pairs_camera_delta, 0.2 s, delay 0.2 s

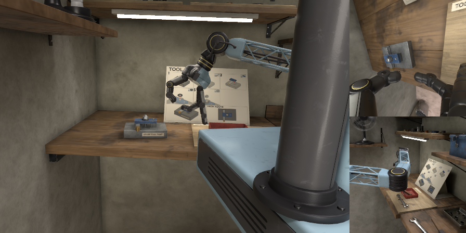R 12 -46 1004, -55 81 21, 83 56 -2, 28, tips 0 -27 158, 30 123 158, 0 25 160, -30 125 157. Base. Camera 326, 4 -97 -24

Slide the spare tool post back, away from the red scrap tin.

position x=-69 y=+9 z=+20 rotation rx=+4.3 ry=-15.5 rz=+6.1 thumb thumb_x=+0 thumb_y=-1 thumb_z=+0 index index_x=+0 index_y=+2 index_z=-2 middle middle_x=+0 middle_y=+0 middle_z=+0 ring ring_x=+0 ring_y=-1 ring_z=+0
